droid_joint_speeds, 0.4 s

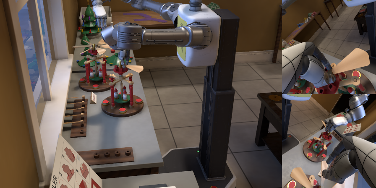R joints 59 76 -31 105 126 -92 -52, 546 -323 395, 0 -2 -100, -18 98 -2, 8, tips 16 33 134, 17 68 135, 7 47 80, -11 43 71. L joints 92 48 -83 123 121 -49 -40, 440 -11 279, -4 2 -100, 52 85 0, 5, tips 16 -36 135, 17 -65 135, 7 -49 68, -11 -47 60. Torso joints 775. Base. Camera 543 1747 1015, -9 -88 -47, -99 12 -2

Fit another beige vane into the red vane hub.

[0.10, 0.11, -0.01, 0.21, -0.18, 0.36, 0.78, 0.91, 0.000, 0.000, 0.000, 0.000, 0.000, 0.000, 0.000, 0.000, 0.000, 0.000, 0.000, 0.000, 0.08, 0.12, 0.10, -0.03, 0.18, -0.11, -0.01, 0.90, -0.003, 0.011, 0.000, -0.002, -0.009, 0.000, 0.000, 0.001, 0.012, 0.000, 0.002, 0.011, 0.001, 0.000, 0.000, 0.000]
